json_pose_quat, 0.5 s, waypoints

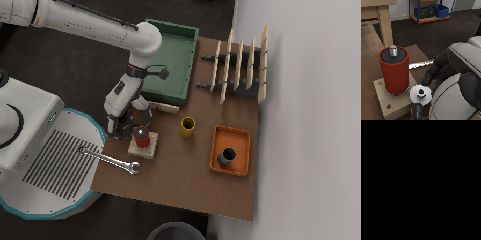R 516 145 26, 40 -30 -87, -58 -82 2, 20, tips 24 36 155, 24 95 156, 9 61 100, -14 57 89, -30 56 80. Camera 701 -68 772, -8 39 -92, 93 36 7
{"arm": {"position": [0.516, 0.145, 0.026], "rotation": [0.089, 0.922, -0.288, 0.243], "gripper": 0.020, "thumb": [0.024, 0.036, 0.155], "index": [0.024, 0.095, 0.156], "middle": [0.009, 0.061, 0.100], "ring": [-0.014, 0.057, 0.089], "little": [-0.030, 0.056, 0.080]}}

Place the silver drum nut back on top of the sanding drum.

{"arm": {"position": [0.515, 0.146, 0.033], "gripper": 0.005, "thumb": [0.024, 0.039, 0.155], "index": [0.025, 0.092, 0.155], "middle": [0.009, 0.062, 0.095], "ring": [-0.015, 0.058, 0.084], "little": [-0.030, 0.058, 0.076]}}
